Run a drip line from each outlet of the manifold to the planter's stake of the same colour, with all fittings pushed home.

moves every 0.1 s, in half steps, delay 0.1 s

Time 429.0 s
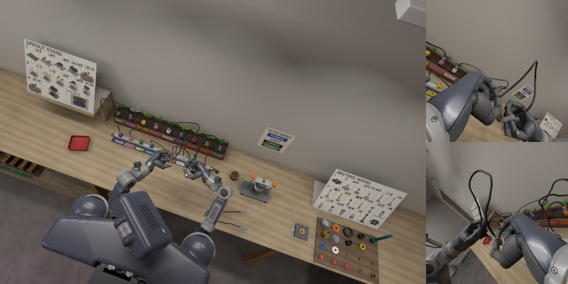C558 R512786379401516497496493600002t518534606i519557608m506545562r490542557l478542551e539834303 L499784388598517508508497400000t518463606i520449608m507455563r490457556l478458551e424837317

R514410492498510475500 L511570508501494508500
R508414491497514469500 L511572508501494508500
R503422492494516466500 L511566506503494507500
R501432492492516466500e567414571 L509556506503496507500
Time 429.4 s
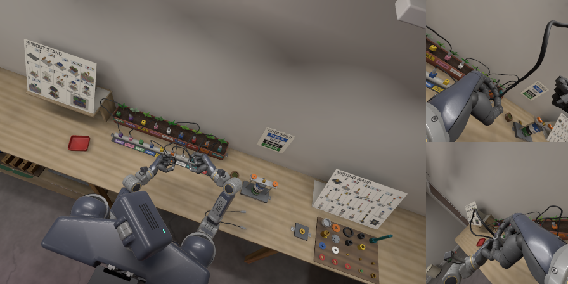C558 R516765378407536505504495600002t518534606i519557608m506545562r490542556l478542551e553818325 L502802391597523513513499401000t518463606i520449608m507455563r490457556l478458551e428837300

R501448494494512475500e561426545 L506540503501498506500
R503466496497508483500e543448524 L502522502
R500484498e521472510 L500510500
R498494498500502498500
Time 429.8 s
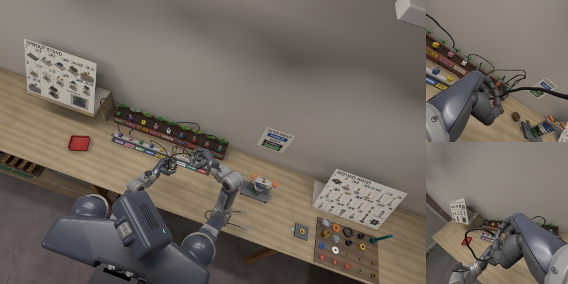C558 R517755378415552511511498599002t518534606i519557608m506545562r490542556l478542551e563806332 L504809392596526514515500401000t518463606i520449608m507455563r490457556l478458551e428836297

hold
hold
hold
hold
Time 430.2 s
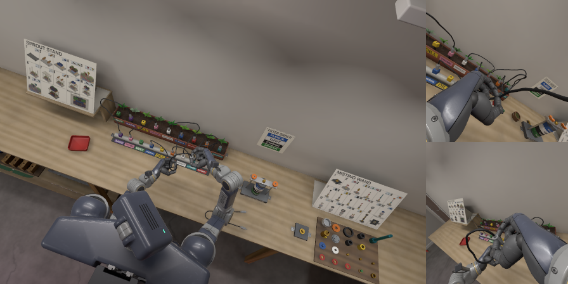C558 R517755378415552511512498599002t518534606i519557608m506545562r490542556l478542551e563806332 L504810392596526514515500401000t518463606i520449608m507455563r490457556l478458551e428836297

R498500498
R496500497500498500500
hold
hold
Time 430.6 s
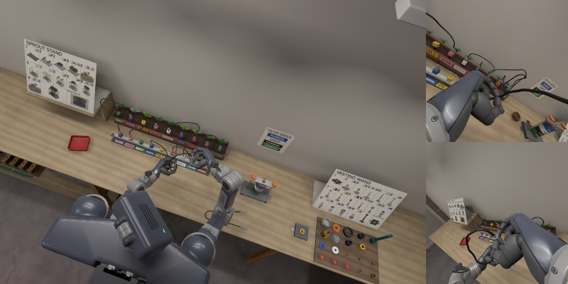C558 R517756378415552511511498599002t518534606i519557608m506545562r490542556l478542551e563806332 L504810392596526514515500401000t518463606i520449608m507455563r490457556l478458551e428836297

hold
hold
Lt500493496i501506495m500500502r500500501l500500501
Lt500503500i499494499m500501506r500501504l500501503
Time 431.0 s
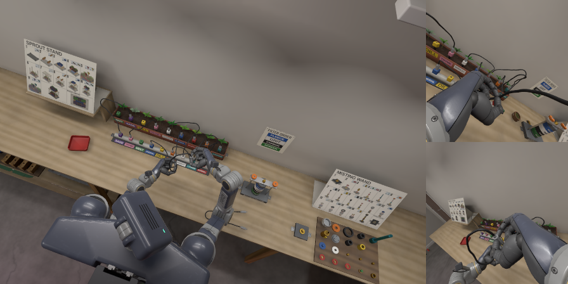C558 R517755378415552511511498599002t518534606i519557608m506545562r490542556l478542551e563806332 L504810392596526514515500401000t518463606i519449608m507455563r490457556l478458551e428836297

Rt502515493i504482488r500501500 Lt499512500i498483500m500503507r500501506l501502507
Lt500514501i498482500m500501505r500502508l501502506
Lt499511501i498487500
Li499495500m500499505l500500502
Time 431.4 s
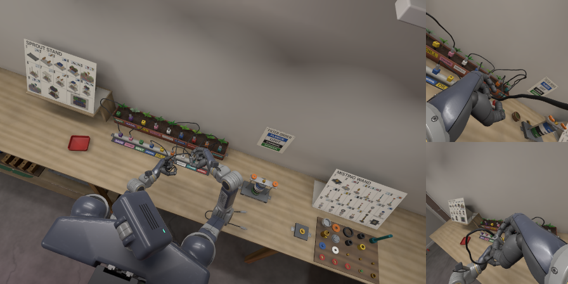C558 R517755378415552511511498599002t518534606i518557608m506545562r490543556l478542551e563806332 L504810392596526514515500401015t517474606i517432607m507457570r490459564l479461558e428836297

Lt500501500i500499500
Lr500500501
L496500499
Li500501500
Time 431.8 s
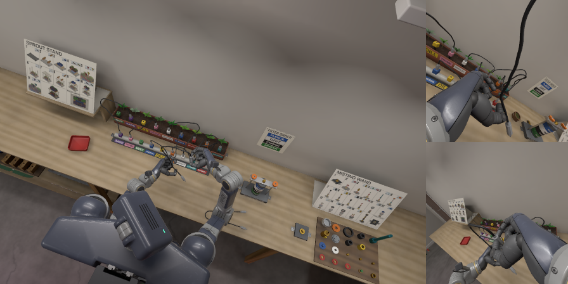C558 R517755378415552511511498599002t518534606i518557608m506545562r490543556l478542551e563806332 L503810392596526514515500401019t517477606i517429607m507456574r490460566l478461559e428836297

L492502497
L487504496
L471506493
L455512492
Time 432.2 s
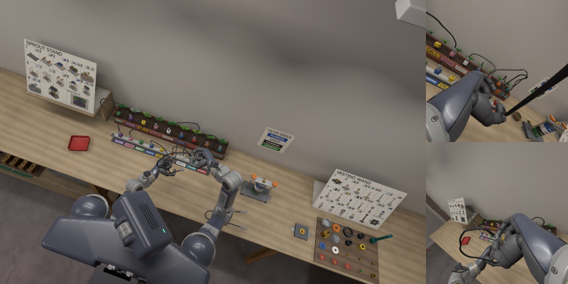C558 R517756378415552510511498599002t518534606i518557608m506545562r490543556l478542551e563806332 L500811391596526514515500401018t517477606i517430607m507456574r490460566l478461559e429836293

L449514491e522488457
L451512489
L469508492
L489504496
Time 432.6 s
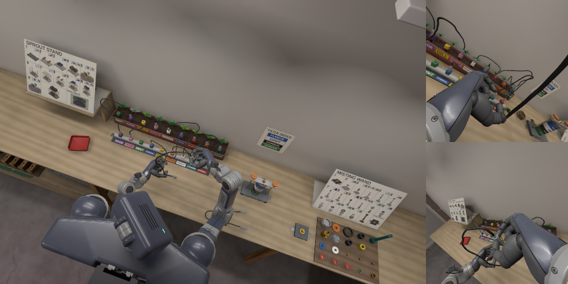C558 R517755377415552511511498599002t518534606i518557608m506545562r490543556l478542551e563806332 L491813390596526514515500401018t517477606i517430607m507456574r490460566l478461559e433833286

hold
hold
hold
hold
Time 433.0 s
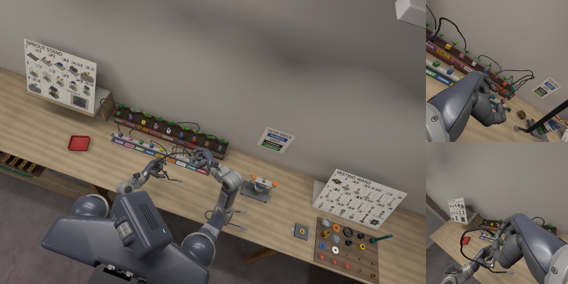C558 R517756378415552510511498599002t518534606i518557608m506545562r490543556l478542551e563806332 L491814390596526514515500401018t517477606i517430607m507456574r490460566l478461559e433833285

hold
hold
hold
hold
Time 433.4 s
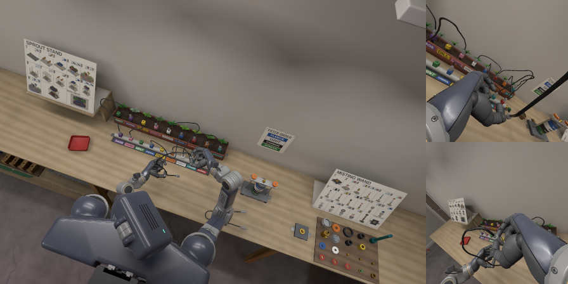C558 R517756378415552511511498599002t518534606i518557608m506545562r490543556l478542551e563806332 L491814390596526514515500401018t517477606i517430607m507456574r490460566l478461559e433833285

hold
hold
hold
hold
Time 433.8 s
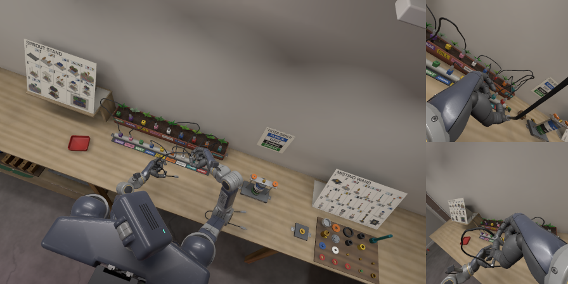C558 R517755378415552511511498599002t518534606i518557608m506545562r490543556l478542551e563806332 L491814390596526514515500401018t517477606i517430607m507456574r490460566l478461559e433833285

hold
hold
hold
Ri504482487
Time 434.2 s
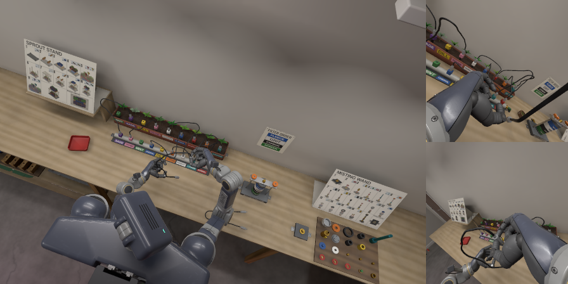C558 R517755378415552511511498599002t518534606i518557608m506545562r490543556l478542551e563806332 L491814390596526514515500401018t517477606i517430607m507456574r490460566l478461559e433833285

hold
hold
hold
hold
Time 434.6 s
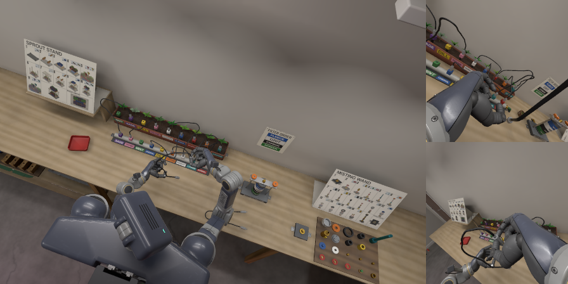C558 R517755378415552511511498599002t518534606i519557608m506545562r490543556l478542551e563806332 L491814390596526514515500401018t517477606i517430607m507456574r490460566l478461559e433833285

hold
hold
hold
hold
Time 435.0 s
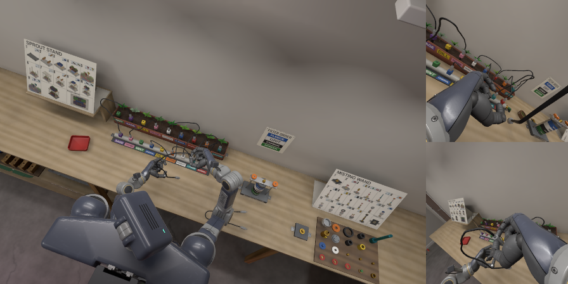C558 R517755378415552511511498599002t518534606i519557608m506545562r490543556l478542551e563806332 L491814390596526514515500401018t517477606i517430607m507456574r490460566l478461559e433833285

L502500498504504499500
L505502495509510497500
L510504492515518497500
L514504490519524493500
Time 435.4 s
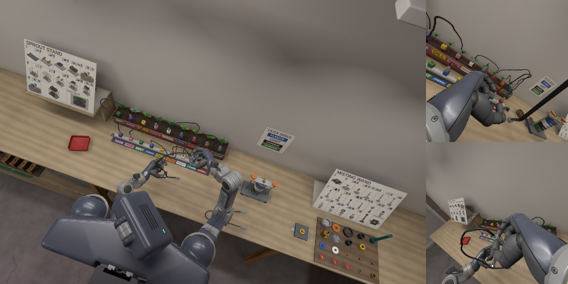C558 R517755378415552511511498599002t518534606i519557608m506545562r490543556l478542551e563806332 L492814389597524510509504401018t517477606i517430607m507456574r490460566l478461559e433833286

L516504489524528492500
L516502489526530490500
L518504489528532489500
L518506491531532487500
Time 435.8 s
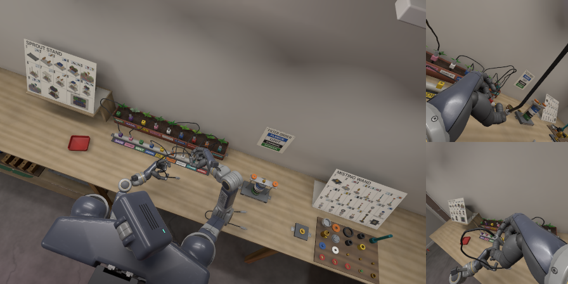C558 R517755378415552511511498599002t518534606i519557608m506545562r490543556l478542551e563806332 L496815386598518492489522403018t517477606i517430607m507456574r490460566l478461559e431835290

L517510493533532487500
L517512495533534486500
L519514497533536484500
L519516497536534482500
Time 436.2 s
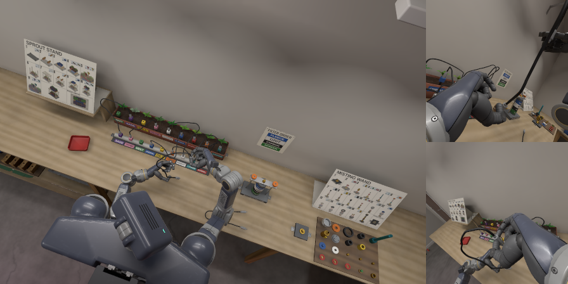C558 R517755378415552511511498599002t518534606i519557608m506545562r490543556l478542551e563806332 L500817384595512471469547417018t517477606i517430607m507456574r490460566l478461559e429837302

L522516492534532482500
L522514488529530485500
Ri504482486 L521508487520520489500
L517504487511510494500
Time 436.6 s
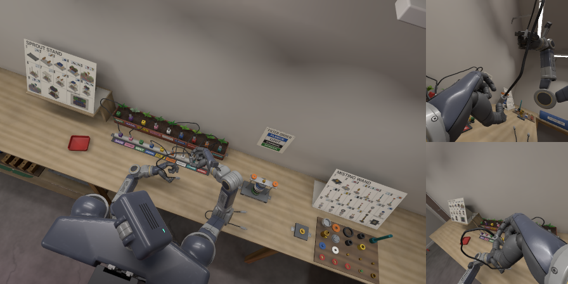C558 R517756378415552511511498599002t518534606i519557608m506545562r490543556l478542551e563806332 L504821382587509452459569440018t517477606i517430607m507456574r490460566l478461559e426837319

hold
hold
L498500498500500500500
hold
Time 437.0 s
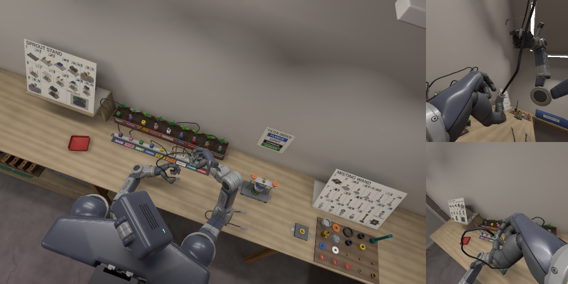C558 R517755377415552511511498599002t518534606i519557608m506545562r490543556l478542551e563806332 L506821381586509450459571443018t517477606i517430607m507456574r490460566l478461559e426837322

L500498498497502504500t500496500i500504500
L504498490491502519500t500495500
L507496485486502532500i500505500
L502498486490502525500t500497500i500505501
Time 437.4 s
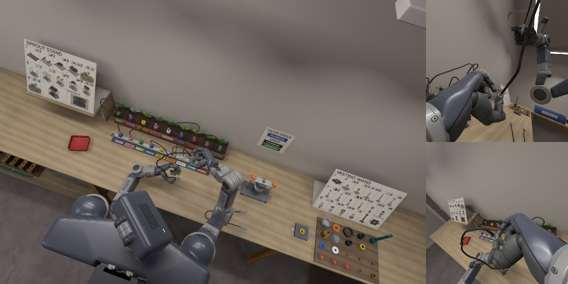C558 R517756378415552510511498599002t518534606i519557608m506545562r490543556l478542551e563806332 L507821380584515448452564440013t517473607i517434607m507456574r490460566l478461559e426837321

L499498494496500510500
Lt501498500i501505500
Lt501498500i501506500
Rt502514494 Lt500497500i501506500
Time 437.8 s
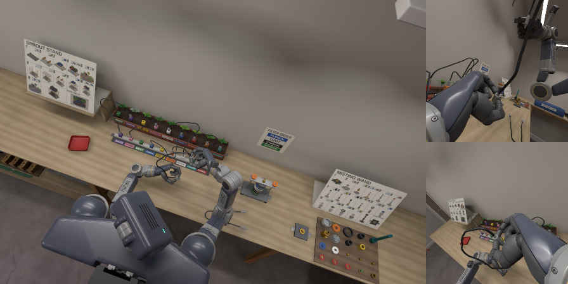C558 R517756378415552511511498599002t518534606i519557608m506545562r490543556l478542551e563806332 L507821378583520447447558439007t518470607i518439608m507456574r490460566l478461559e425837319

Lt500496500i501505500
Lt500498499i500503498
Lt501492495i502509494m500500497r500500498l501500499
Lt502485492i503514490r500500497l501500497
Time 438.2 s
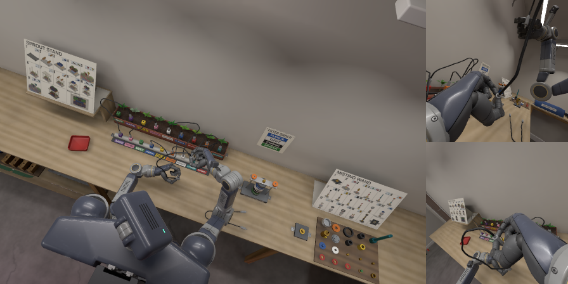C558 R517755378415552511511498599002t518534606i519556608m506545562r490543556l478542551e563806332 L507821378583520447447558439003t518468607i519443608m507456574r490460566l478461559e425837319

Lt502484491i503516489m500500497r500500497
Lt501483491i503518489m500500497r500500497l501500497
Lt501483491m500500497r500500497
Lm500500497r500500497l500500498
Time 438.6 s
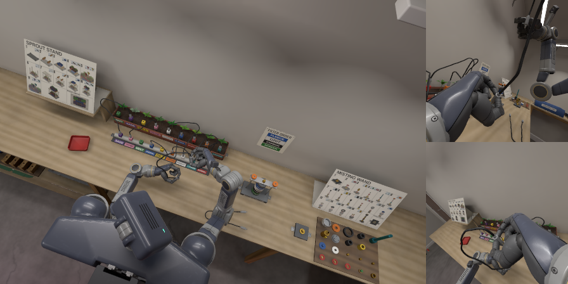C558 R517755378415552511511498599002t518534606i519556608m506545562r490543556l478542551e563806332 L507821379583520447447558439001t518466606i519444608m507456569r490460561l479460555e425837319

Li504518488m500500497r500500497l500500498 B500506500
B500517500
Lm500500497r500499497l500499498 B500529499
B500539499
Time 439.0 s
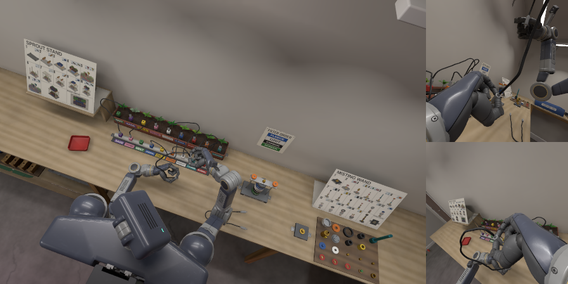C558 R514756378415551511511498599002t518534606i519556608m506545562r490543556l478542551e560806332 L504821379582520447446558439001t518466606i518444609m507456567r490460559l479460553e422837320

L489500502m500500497 B500548500
Lm500499498r500499499l500499499 B500556500
B500561499
B499563498
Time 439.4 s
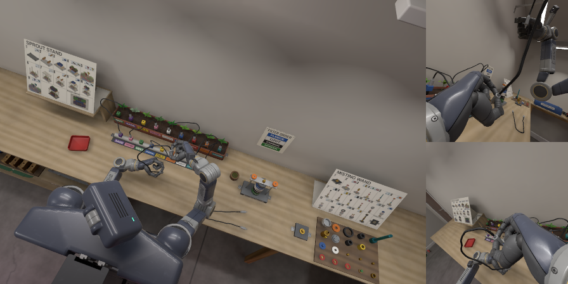C558 R488755386415552511511498599002t518534606i519556608m506545562r490543556l478542551e534806340 L478821387582520447447558439001t518466606i518444609m507455563r490459557l478459551e396837328

Lr500499499 B499563499
B500562499
B500558499
B500552499
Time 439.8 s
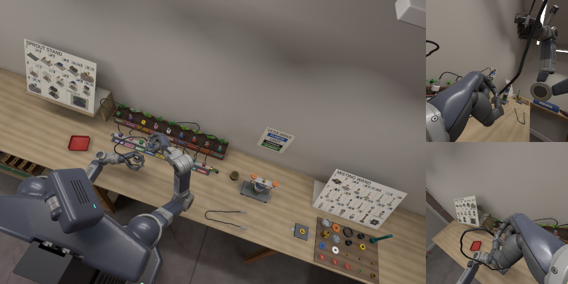C558 R461755394415552511512498599002t518534606i519556608m506545562r490543556l478542551e508806348 L451821395582519446447559439001t518466606i518444609m507455563r490458556l478459551e370837336

B500544500
B500535500
B500525500
B500513500
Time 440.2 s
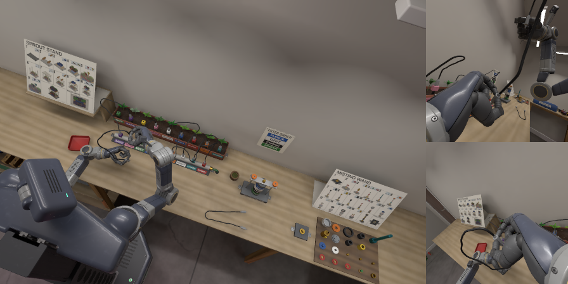C558 R445755399415552511512498599002t518534606i519556608m506545562r490543556l478542551e492806352 L436821400582519446447559439001t518466606i518444609m507455563r490458556l478459551e355837341

hold
hold
B500500500
hold
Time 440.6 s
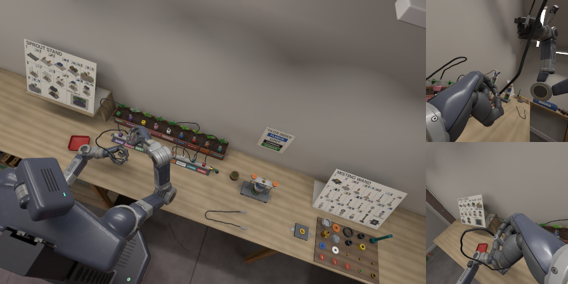C558 R446756399415552511512498599002t518534606i519556608m506545562r490543556l478542551e492806353 L436821400582520446446558439001t518466606i518444609m507455563r490458556l478459551e354837341

hold
hold
hold
hold
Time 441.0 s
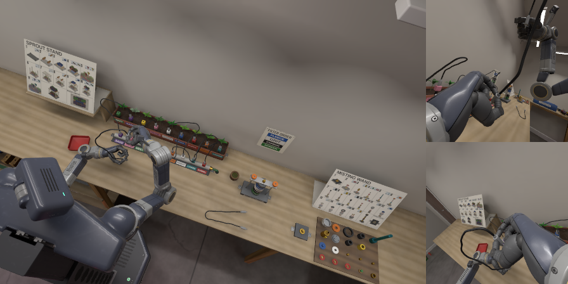C558 R445755399415552511512498599002t518534606i519556608m506545562r490543556l478542551e491806353 L435821400582519447446558439001t518466606i518444609m507455563r490458556l478459551e354837341

Ri505482485
hold
hold
hold
hold
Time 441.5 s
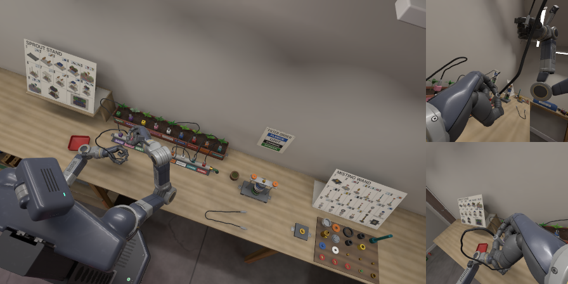C558 R445755399415552511512498599002t518534606i519556608m506545562r490543556l478542551e491806353 L435821400582520446446558439001t518466606i518444609m507455563r490458556l478459551e354837342

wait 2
R502506502502504500500 L499496508497492504500
R507516507504510503500 L497490520495482507500
R515530517505520505500 L493484537492470513500
R522544526507528505500 L491478553487460516500
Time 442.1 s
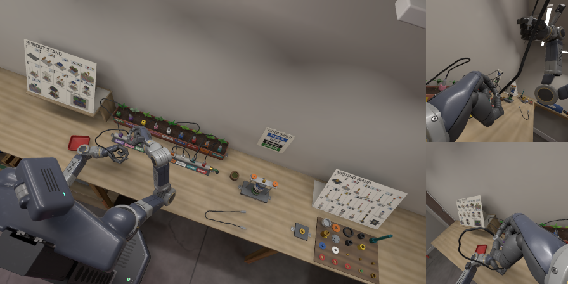C558 R446758401415551517517496598002t518534606i519556608m506545562r490543556l478542551e490811349 L435820404586522454450554433001t518466606i518444609m507455563r490458556l478459551e354837339

R527552533509532506500 L487472563485458516500
R530556538509534506500 L484470568485458516500
R531558542509534506500 L482468570485460516500
R529560542507534505500 L484468568485462514500
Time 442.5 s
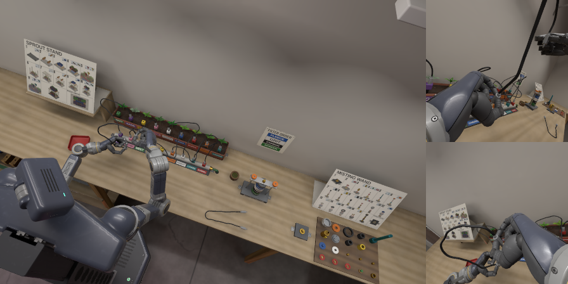C558 R453770410420545540541492591002t518534606i519556608m506545562r490543556l478542551e481825337 L433815420593529479468540414001t518466606i518444609m507455563r490458556l478459551e354837339

R529560542505534505500 L486468567484464511500t502484492i504518487r499499500
R531558544506532503500 L488468567484466509500
R533558544506532503500 L492470570486468508500
R531558544503532505500 L496470570486468508500
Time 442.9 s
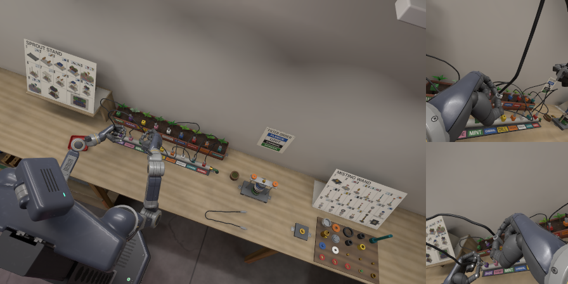C558 R460781419430541558560490580002t518534606i519556608m506545562r490543556l478542551e474831328 L430809434593535498487529405001t518466606i519444609m507455563r490457556l478459551e353836346

R531558544503530505500 L501472573484466507500
R531558542503530505500 L507474574485466505500
R530556540501530504500 L515476576485466503500
R528554537499530504500 L521480577486464502500
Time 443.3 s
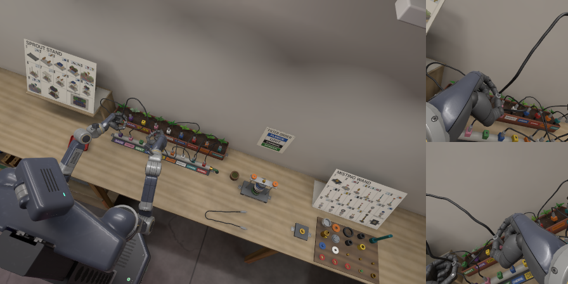C558 R467794430444537574577490563002t518534606i519556608m506545562r490543556l478542551e467835320 L430803451590541516509519402001t518466606i519444609m507455563r490457556l478459551e356833360

R526556535497530504500 L530484574486464500500
R523558532497528506500 L538488570488464498500
R521560530497528506500 L543496565490464496500e557462545
R518564525497526506500 L547506557493466495500
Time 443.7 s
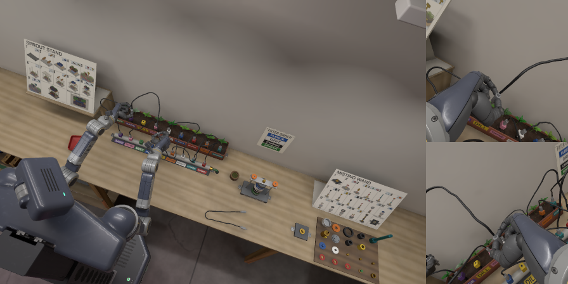C558 R474809440462537585590495543002t518534606i519556608m506545562r490543556l478542551e463835319 L438799471582543537538508408001t518466606i519444609m507455563r490457556l478459551e369823376

R513568519497518504500 L543526542495472493500
R510572510497512504500 L536548529497480495500
R503576505 L520570516498488498500
R500578500500502500500 L505586505
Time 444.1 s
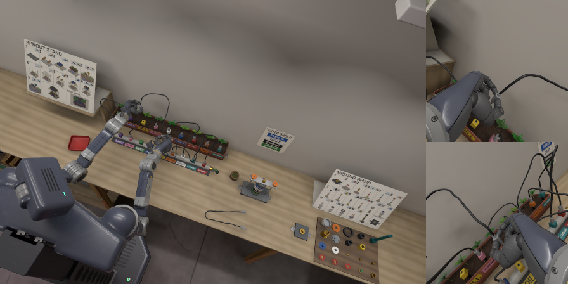C558 R478825444471538588595498532002t518534606i519556608m506545562r490543556l478542551e461836317 L447806480576542550554503416001t518466606i519444609m507455563r490457556l478459551e377820376

R498576498 L498594500
R498570498 L498588500
R500560498t502518490i504483489 L498576498
R500546498 L499562496
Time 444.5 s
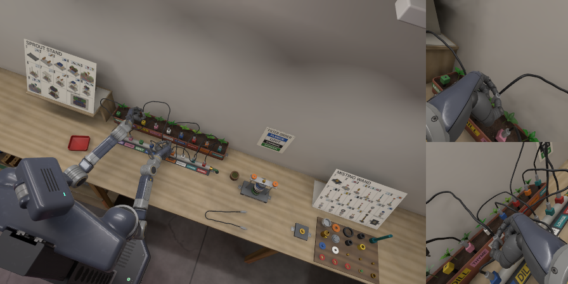C558 R478842444471538588595498532002t518534606i519556608m506545562r490543556l478542551e460837314 L447826481575541551555503416001t518466606i519444609m507455563r490457556l478459551e376824371

R498528498 L498540498
R500514498 L498520498
R500506498 L498508498
hold
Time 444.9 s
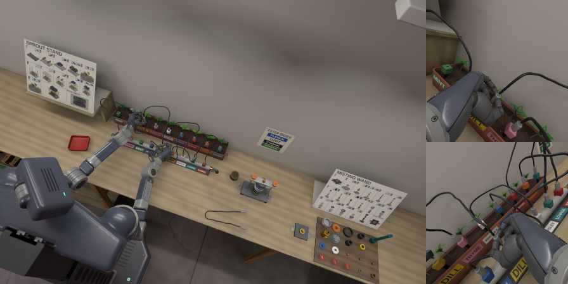C558 R478847444471538588595498532002t518534606i518557608m506545562r490543556l478542551e459837313 L447834481575541551555503416001t518466606i519444609m507455563r490457556l478459551e376825370

hold
Lt502485493i504518486
hold
hold
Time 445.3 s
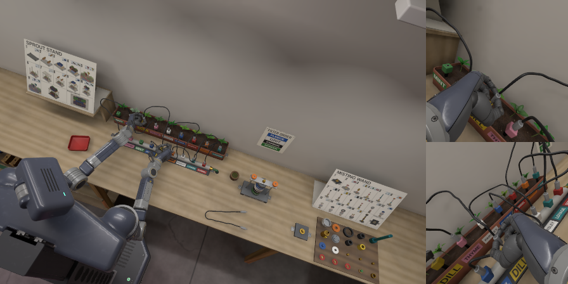C558 R478848444471538588595498532002t518534606i518557608m506545562r490543556l478542551e459837313 L447834481575541551555503416001t518466606i519444609m507455563r490457556l478459551e376825370

R500498498 L498496500
R500496498 L498494500
hold
R500498498
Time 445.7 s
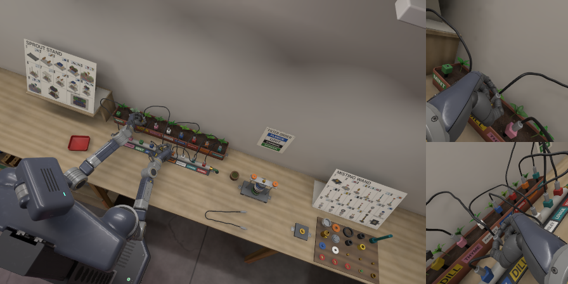C558 R478847444472538588595498531002t518534606i518557608m506545562r490543556l478542551e459837313 L447834481575541551555503416001t518466606i519444609m507455563r490457556l478459551e376825370

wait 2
R496506497505500495500t502520489i504480487 L492504497502500498500t503483491i505520484
R490514496508500491500t502520488i505480486 L489510496504500499500t503482491
R490516496 L490510498
R496512497t502521488 L496508499
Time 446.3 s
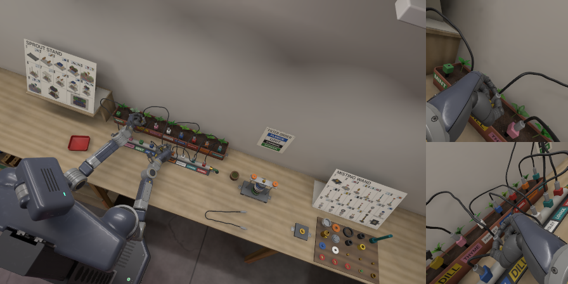C558 R477849444473536589595494531002t518534606i519556608m506545562r490543556l478542551e459837313 L446835481576540552555504416001t518466606i518444608m507455563r490457556l478459551e376826369

R498514498500500498500 L498516500502500498500
R500520498501500496500 L500522498504500499500
R500526498499500494500 L499528496506500501500e498502498
R500532498499500494500 L499538496506500501500
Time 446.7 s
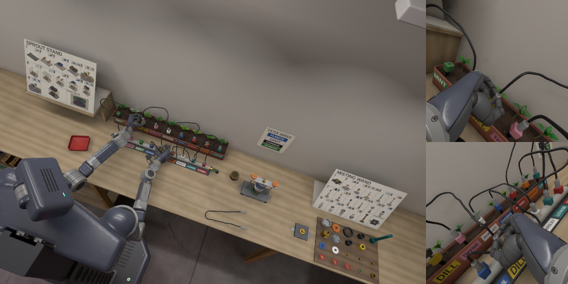C558 R476851444473536590595492532001t518534606i518556608m506545562r490543556l478542551e458837313 L445837481576538552555505417001t519466606i519444608m507455563r490457556l478459551e376826369

R500538498499502496500 L499548496504500501500
R500544498497502495500 L501550494502500502500t501481489i505520486
L501548494
R498534500
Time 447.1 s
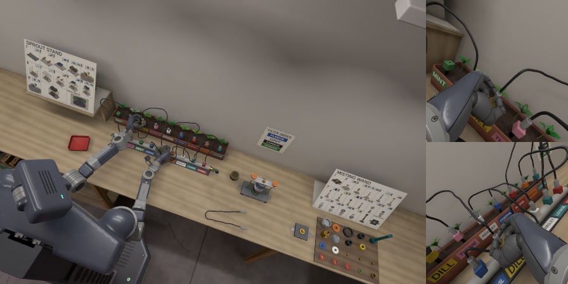C558 R476854444476535590594487531000t521535605i518557608m506545562r490543556l478542551e458836314 L445839481576535555555511417001t522465605i518443608m507455563r490457556l478459551e376825369

hold
L499542496
hold
hold
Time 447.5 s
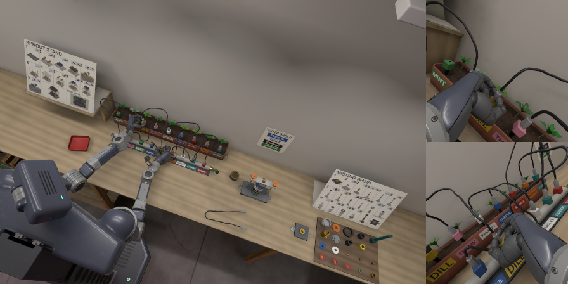C558 R476854444476536590594487531000t522536605i518557608m506545562r490543556l478542551e458837314 L445839481576535554555510417000t523464604i518443608m507455563r490457556l478459551e377825369

hold
hold
hold
hold
L497544495495500503500t498481489i505522484
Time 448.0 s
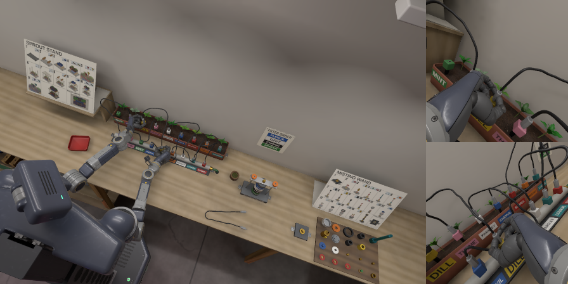C558 R476854444476536590594487531000t522536605i518557608m506545562r490543556l478542551e458837314 L445840481576536554555510417000t523464604i518443608m507455563r490457556l478459551e377825369

L498548498493500505500t498480488i505523483
L498546498493500503500t498479488
hold
hold
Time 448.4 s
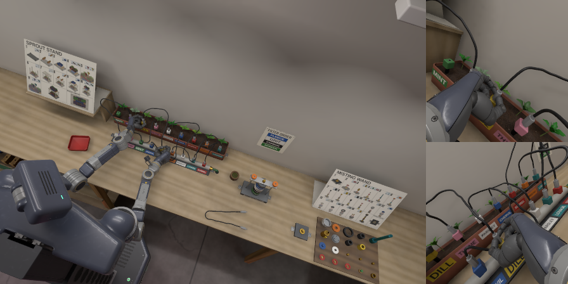C558 R476854444476536590594487531000t522536605i518557608m506545562r490543556l478542551e458837314 L446841481575539553554509416000t523464604i519443608m507455563r490457556l478459551e377825369

hold
R500526498 L497534495
R500510498498500500500 L499514496
R500494498500500500500 L498494498500500500500
